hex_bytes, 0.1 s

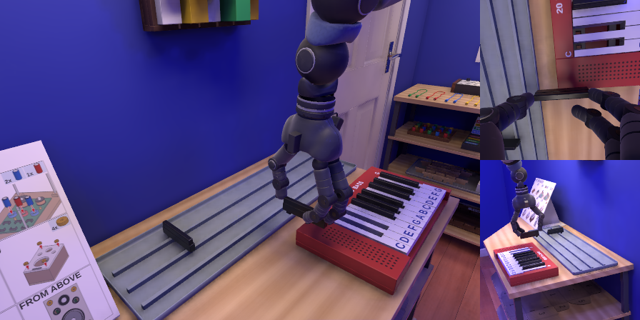R 109 330 496, -4 100 4, 62 6 -78, 72, tips 0 -53 177, 15 54 178, -15 30 176. Base. Camera 438, -1 43 90, 100 3 0

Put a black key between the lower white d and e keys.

8FC86E7FB8008008009F38007E8800800810801800800800800800800
